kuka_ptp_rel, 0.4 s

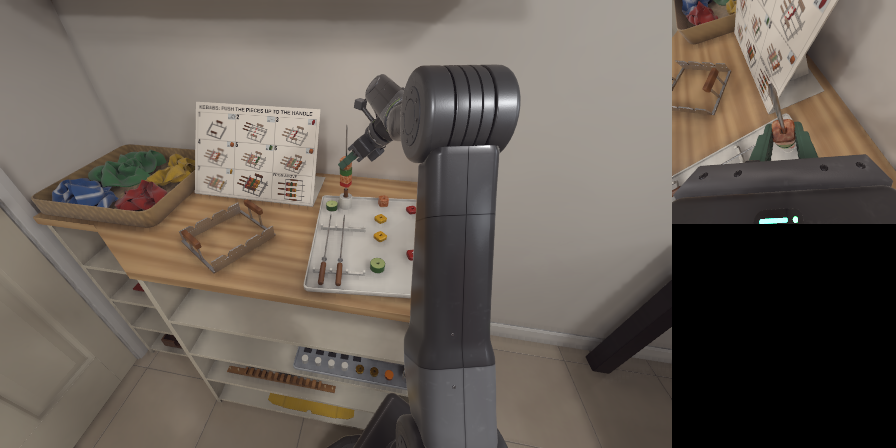R joints -44 40 54 37 65 115, 503 518 285, -10 66 -74, 99 15 0, 28. Torso joints 380. Base. Head 40 39. Camera -102 57 673, 60 49 -63, 64 -77 0

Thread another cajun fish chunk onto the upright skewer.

PTP_REL {A1 0.09, A2 0.02, A3 0.18, A4 0.26, A5 -0.07, A6 -0.20}
GRIP(47.9)
